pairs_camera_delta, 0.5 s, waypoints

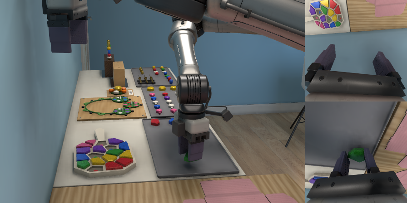R 99 134 1053, 0 95 30, 45 27 -85, 38. L -170 -122 821, 0 95 31, -14 30 -94, 94. Base. Camera 1345, 0 -95 -31

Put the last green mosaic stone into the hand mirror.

R: position x=-128 y=-21 z=+17 rotation rx=+0.1 ry=+41.0 rz=+13.4 grip=-8 | L: position x=+0 y=+0 z=+0 | base forward=+0 left=+0 turn_left=+0.0
